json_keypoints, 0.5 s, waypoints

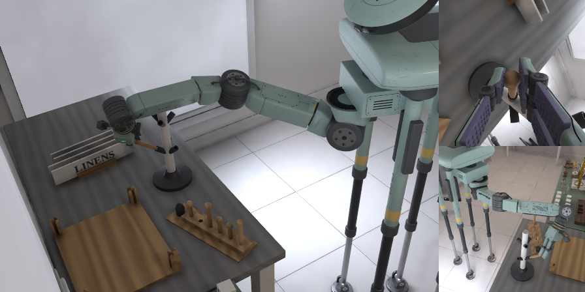R 887 -129 212, -1 -58 -81, -23 -79 57, 17. Base. Camera 683 1168 1101, -5 -81 -59, -99 11 -7
{"arm": {"points": [887.4, -59.5, 309.5, 890.9, -114.7, 201.4, 882.6, -144.0, 222.4]}, "base": [0.0, 0.0, 0.000]}

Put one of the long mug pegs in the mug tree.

{"arm": {"points": [878.9, -63.2, 302.9, 881.9, -119.3, 195.5, 874.1, -146.6, 215.0]}, "base": [0.0, -0.2, 0.000]}
